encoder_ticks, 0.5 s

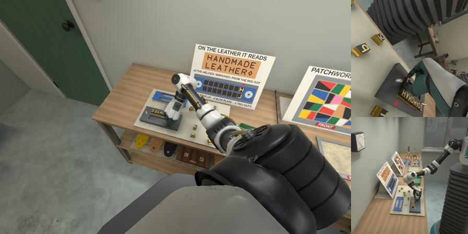R joints 21 27 73 68 -105 -133, 427 -311 47, 30 24 -92, -58 82 2, 6, tips 14 31 124, 16 60 126, 6 44 65, -10 42 59, -22 41 53. Torso joints 447. Base. Head -38 55. Camera 48 -50 739, 45 -36 -82, -62 -78 0
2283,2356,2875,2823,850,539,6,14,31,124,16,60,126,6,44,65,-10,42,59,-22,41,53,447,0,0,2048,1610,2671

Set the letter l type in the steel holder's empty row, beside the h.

2284,2356,2877,2823,849,542,9,15,28,124,16,62,126,6,44,66,-10,42,59,-21,40,55,447,0,0,2048,1610,2671
